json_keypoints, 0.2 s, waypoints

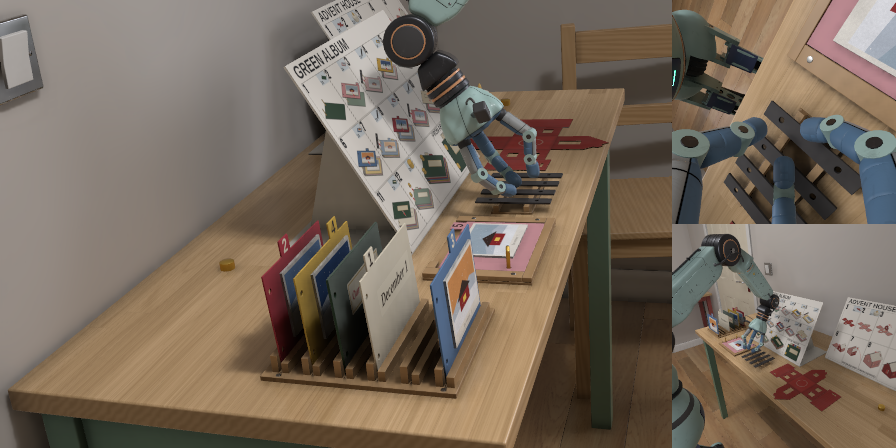R 365 162 50, -57 1 -82, 82 1 -57, 31, tips 0 -24 147, 20 12 147, -20 12 147. Base. Camera 107 1459 503, 36 -86 -35, -93 -35 -11
{"arm": {"points": [432.8, 161.2, 148.9, 343.8, 161.7, 64.5, 385.7, 161.9, 35.7], "thumb": [0.0, -23.6, 146.6], "index": [20.1, 11.7, 146.5], "middle": [-20.3, 11.8, 146.8]}, "base": [0.0, 0.0, 0.000]}

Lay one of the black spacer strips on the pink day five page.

{"arm": {"points": [432.4, 162.4, 145.2, 343.1, 162.3, 61.1, 385.0, 162.7, 32.1], "thumb": [0.0, -23.7, 146.6], "index": [20.5, 11.3, 146.5], "middle": [-20.3, 11.9, 146.8]}}
